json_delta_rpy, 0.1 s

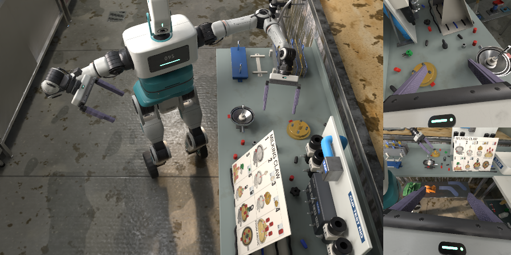R 330 -308 307, 41 71 -58, 84 -54 -7, 128. L 509 398 112, 56 -41 -72, -58 -81 1, 125. Base. Camera 1321 -347 1327, -58 21 -79, 40 91 -5

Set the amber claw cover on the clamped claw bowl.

{"left": {"position": {"x": 13.3, "y": 18.9, "z": -6.7}, "rotation": {"roll": 1.0, "pitch": 1.6, "yaw": 1.4}}}
